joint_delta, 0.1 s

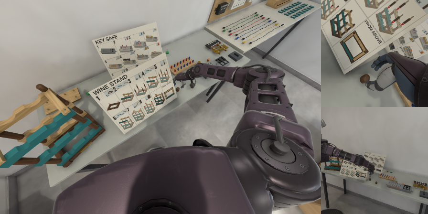R joints 67 53 -97 75 110 -29 -44, 534 -242 57, 0 0 -100, 67 75 0, 37, tips 12 15 104, 20 64 105, 6 65 105, -8 34 55, -18 33 50. Torso joints 720. Base. Camera 113 -18 641, 44 -10 -89, -23 -97 0

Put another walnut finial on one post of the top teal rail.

R488493508485509501484500t500500500i500501500m500500500r500500499l500500500 B500500500
